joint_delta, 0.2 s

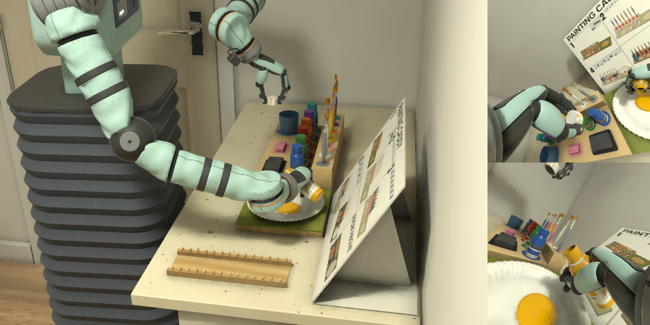R joints 20 14 -10 54 115 -62 -64, 481 -117 57, 10 59 -80, 62 59 52, 0, tips 11 44 99, 18 40 102, 4 30 99. L joints 72 24 -82 108 80 -124 155, 405 2 237, 0 2 -100, -97 -26 0, 20, tips 13 -21 105, 20 -54 105, 5 -53 106. Torso joints 388. Base. Camera 544 -1446 780, -13 89 -44, 99 13 -3

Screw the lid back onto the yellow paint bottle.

R515518467482552481576500t506525483i498482489m500498499 L499500500499499501499485t501488497i498507498m500505498 B500500500
